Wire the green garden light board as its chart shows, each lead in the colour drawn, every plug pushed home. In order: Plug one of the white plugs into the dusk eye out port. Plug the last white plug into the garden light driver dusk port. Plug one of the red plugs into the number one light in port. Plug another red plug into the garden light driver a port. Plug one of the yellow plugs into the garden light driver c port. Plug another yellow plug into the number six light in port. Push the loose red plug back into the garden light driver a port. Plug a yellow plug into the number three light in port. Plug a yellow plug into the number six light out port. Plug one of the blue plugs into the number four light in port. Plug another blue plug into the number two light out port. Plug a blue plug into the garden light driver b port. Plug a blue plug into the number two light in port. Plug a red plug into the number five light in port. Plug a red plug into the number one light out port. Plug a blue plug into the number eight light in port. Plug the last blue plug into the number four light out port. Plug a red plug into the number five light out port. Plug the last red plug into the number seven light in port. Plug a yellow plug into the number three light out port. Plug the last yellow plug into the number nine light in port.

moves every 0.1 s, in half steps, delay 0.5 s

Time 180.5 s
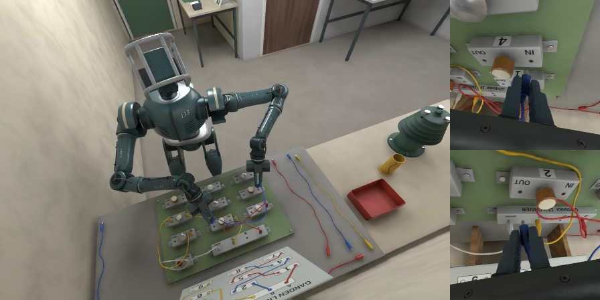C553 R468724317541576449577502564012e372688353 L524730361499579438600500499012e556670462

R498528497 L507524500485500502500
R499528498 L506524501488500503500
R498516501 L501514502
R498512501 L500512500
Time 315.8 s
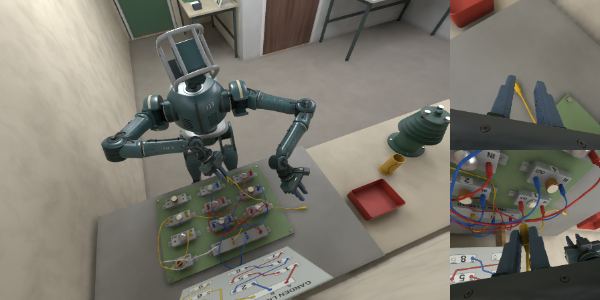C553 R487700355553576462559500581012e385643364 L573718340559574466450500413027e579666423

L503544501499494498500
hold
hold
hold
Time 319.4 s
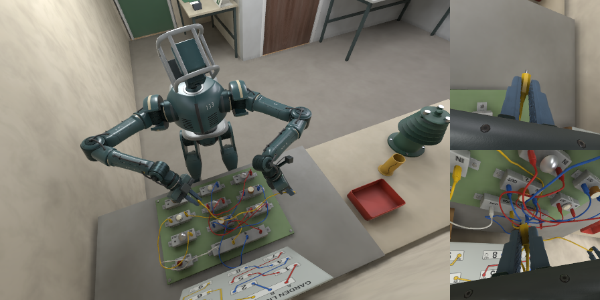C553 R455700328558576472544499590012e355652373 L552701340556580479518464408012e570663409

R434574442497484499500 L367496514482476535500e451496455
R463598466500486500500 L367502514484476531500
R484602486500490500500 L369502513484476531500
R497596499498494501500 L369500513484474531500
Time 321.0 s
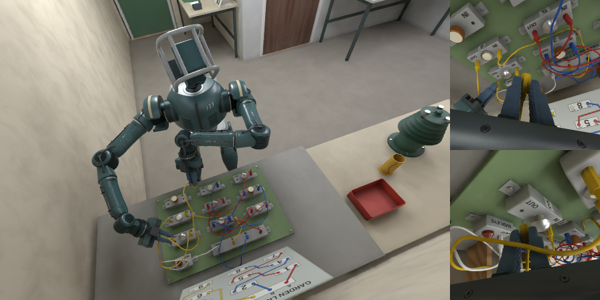C553 R422730301564576487519500598012e352675373 L446699350503586450593479470012e522656381

L491576501497498507500
L500546500
L502518499
L502502499
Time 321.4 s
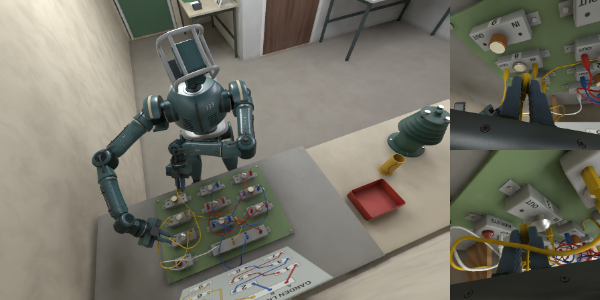C553 R422730301564576487519500598012e352675373 L428717352492583445598495479012e509669378

hold
hold
hold
R503500501 L502498499
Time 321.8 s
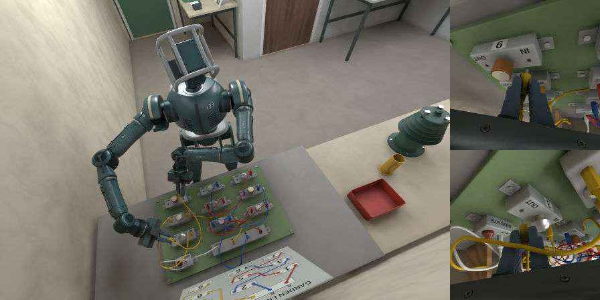C553 R422730301564576487519500598012e352675373 L426730352489582444598500481012e507679379

hold
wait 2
R500512500501500497500 L499512503487500506500
R500524500501500494500 L500524504477500509500
R500524500 L500524504483500506500
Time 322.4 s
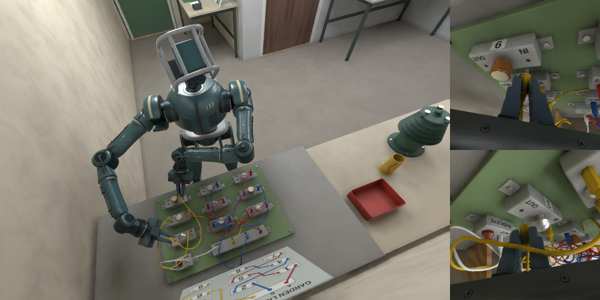C553 R423730301564576487519500598012e352675373 L426730352489582444598500481012e507679379

R502514499 L499516503
R500512500499500503500 L498512501500500500500
R497512499 L501512502503500501500
hold
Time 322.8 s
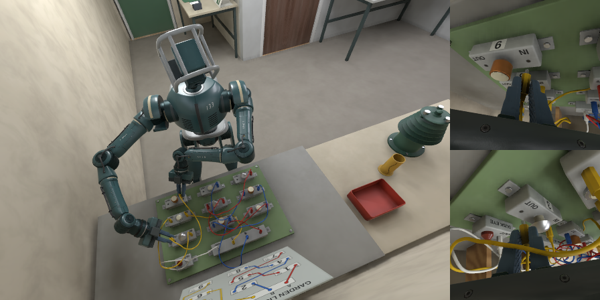C553 R423731301565575488519500598012e352676373 L426731352488580441598500481012e508680379

hold
R498506501501500502500
hold
L498506501
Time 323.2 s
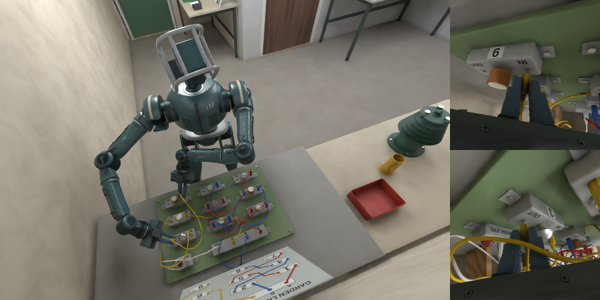C553 R423735301565575488519499598012e353678373 L426735353487575435598501481012e508682380

R497512499502500503500 L499512503504500500500
R497518499 L499518503506500499500
R496524500501500506500 L500524504
R496528500 L500526504508502498500
L500526504
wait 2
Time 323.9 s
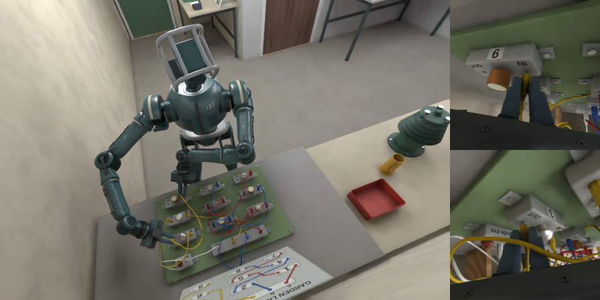C553 R423735301565575488519499598012e353678373 L426735353486575435598502481012e508683380

hold
R497508499502500499500 L499508503503500501500
R499498498501500497500 L500498500498500501500e499490498
R500496500501500497500 L499496498e499490498
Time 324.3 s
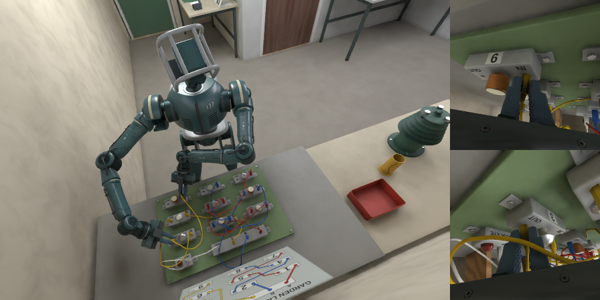C553 R423737301564576488519499598012e354679373 L426737353486575436598502481012e508684380

hold
L499496498498500501500
hold
hold
R500496500499500498510 L499496498498500501510
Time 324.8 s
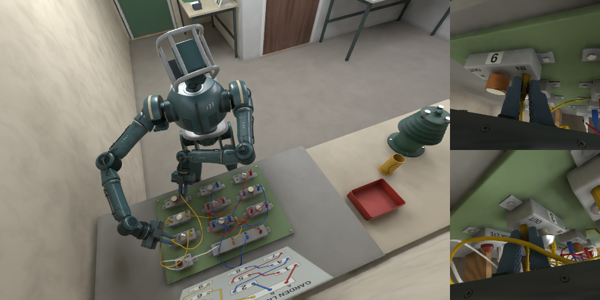C553 R423737301565575488519499598012e354679373 L426737353486575435598502481012e508684380

R500496500499500498509 L499496498498500501509
L500498500
hold
hold
hold
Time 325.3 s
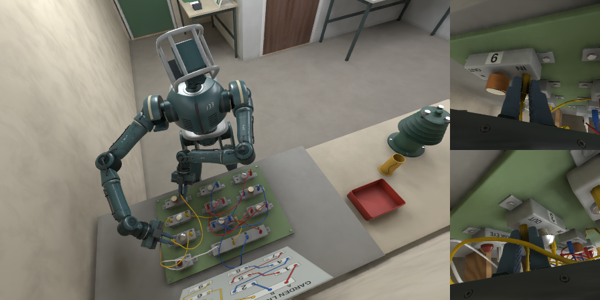C553 R423737301565575488519499598012e354679373 L426737353486575436598502481012e508683380

hold
hold
L500502500
hold
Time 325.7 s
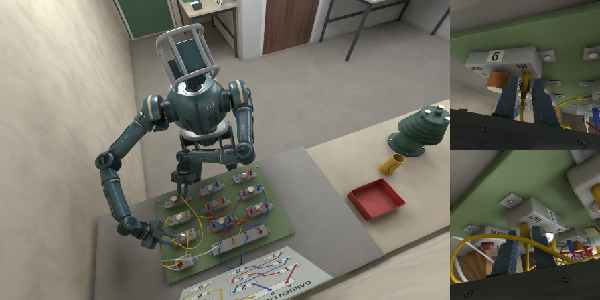C553 R423737301566574488519499598021e353679373 L426736352486575435598502481021e508683380

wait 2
R494492501 L500490507
R488482503 L501480513
R482472502 L503474517
R480466503 L506468517
R480442503e482470509 L505444520
R482412504500500500514e480456510 L505420520500498500514
R476394510500502500500e470450521 L510406517510488501500
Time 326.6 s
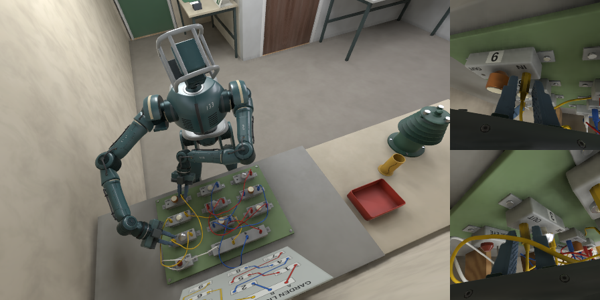C553 R422736301566574488519499598021e353679373 L426736353486575435598502481021e508683380

R468392517499506498500 L519404512520474502500
R454404536498508497500 L531412500528464504500e496458498
R442418555498510497500 L543424485530458503500
R431438571500510496500 L551436473529456501500e517422504
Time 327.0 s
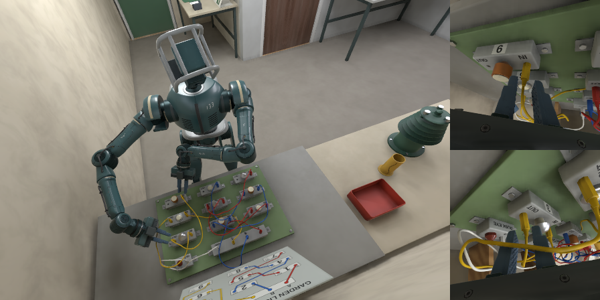C553 R419730301566574488519499598021e350675375 L427730356486575435598502481021e509680379

R428456577499510494500 L553448467526460500500e525410506
R431466578499510494500 L550454467520466497500e521412511
R436474572500508496500 L544464473515472493500e510432513
R444478562 L527476483507484493500e501456509
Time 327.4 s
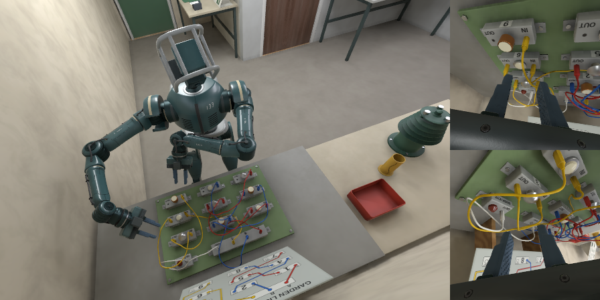C553 R412707305566573485523500597035e342666381 L431709359494582443600505497035e509671378

R454484552499502498500 L509492492e500482504
R476490529 L501500497
hold
R500500500
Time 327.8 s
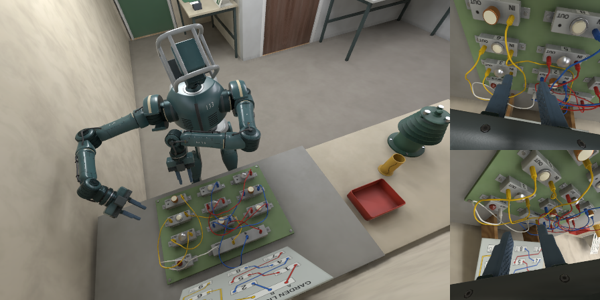C553 R397696321567571478530500595035e327665400 L441697353507591460597504525035e513655379

hold
L506500501500500500492
L534504498498506501500
L570506495499514503500
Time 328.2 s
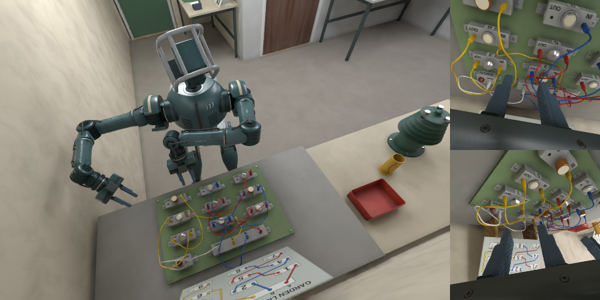C553 R388692331568569476533501594035e322666413 L445694351513592463595500532035e513649381

L596508492500522504500
L608510492499528506500
L612510492496534505500
L614510491496536505500e636524564
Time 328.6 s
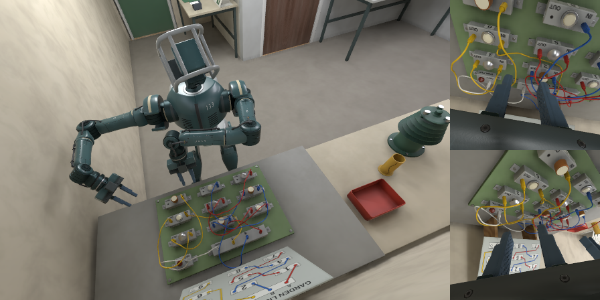C553 R388692331568569476533500594035e322666413 L445694351513592463595500532035e513649381

L616508490495540503500
L614508491493542504500
L614508491490544504500
L614508491489544505500
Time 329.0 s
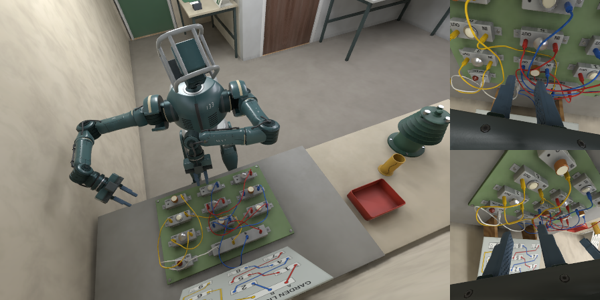C553 R388692331568569476533500594035e322666413 L460695350506592462598502521027e535653384

L612508492486544504500
L614508491486542504500
L613510489485540502500
L613516489483538503500
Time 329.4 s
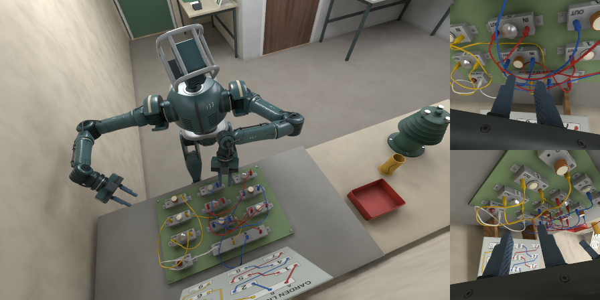C553 R388692331568569476533500594035e322666413 L487697347489590458599507489027e562660400

L605536492483536503500
L594556492483532503500
L560578494485528502500
L527590498488522500500e504518521
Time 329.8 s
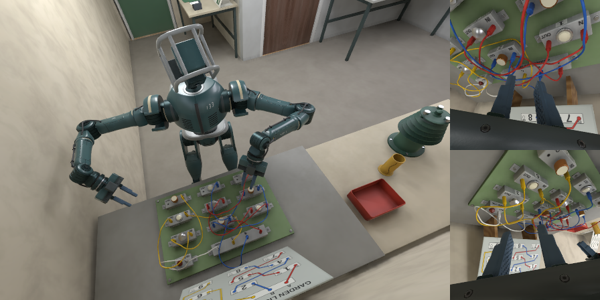C553 R388692331568569476533500594035e322666413 L511699346472585455591508459027e579667422

L506588501493514500500e501514509
L500572500496506500500
L498544501
hold
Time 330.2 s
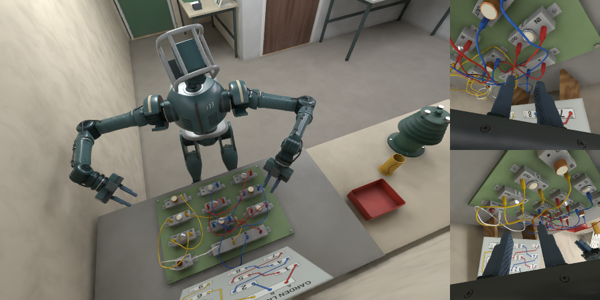C553 R388692331568569476533500594035e322666413 L531704344460580455579505439027e584672438

L500500500
hold
hold
hold
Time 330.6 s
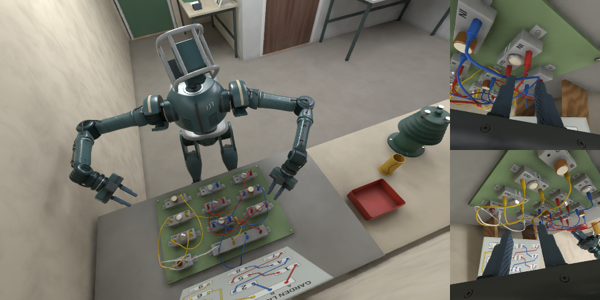C553 R388692331568569476533500594035e322666413 L537721343453576454570500429027e584676441

hold
L500498500
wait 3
L492520491
L482540483
L480548479
L485542483
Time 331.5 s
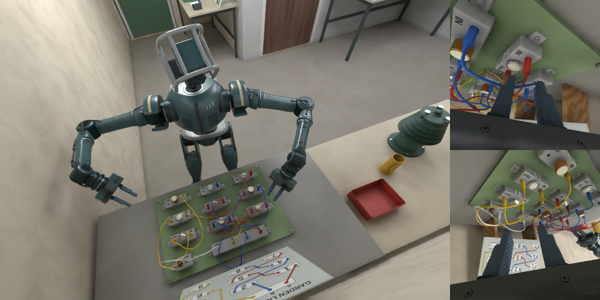C553 R388692331568569476533500594035e322666413 L537725343453576454570500428027e584676441

L487532487
L489524490
L494512494
hold
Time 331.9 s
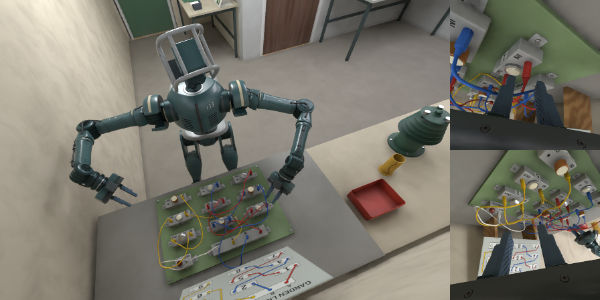C553 R388692331568570476533500594035e322666413 L534730341453576455570500428027e584678438

hold
L500500500500500500473
hold
hold
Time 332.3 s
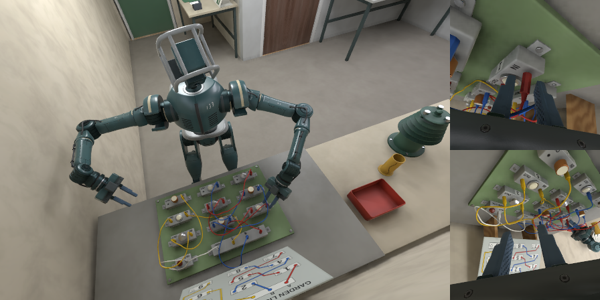C553 R388692331568570476533500594035e322666413 L532736338453576454570500428027e582681434

hold
hold
hold
hold
hold
